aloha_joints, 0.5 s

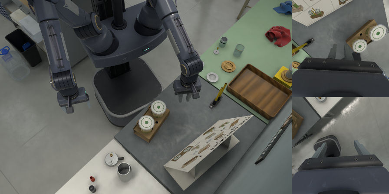R joints 25 14 -1 104 -22 54 1, 384 -411 900, 0 0 -100, -26 -97 0, 90. L joints -45 61 -48 72 27 60 -20, 573 31 881, 8 -5 -100, -37 -93 2, 24. Torso joints 460. Base. Camera 981 -415 1911, -43 25 -87, 50 87 1
[-0.786, 1.070, -0.837, 1.260, 0.467, 1.051, -0.341, 0.22, 0.431, 0.252, -0.026, 1.820, -0.383, 0.943, 0.013, 0.82, 0.460, 0.000, 0.000, 0.000]

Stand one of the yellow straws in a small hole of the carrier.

[-0.543, 0.904, -0.775, 1.373, 0.404, 0.934, -0.773, 0.22, 0.432, 0.253, -0.026, 1.820, -0.384, 0.940, 0.013, 0.82, 0.461, 0.000, 0.000, 0.000]
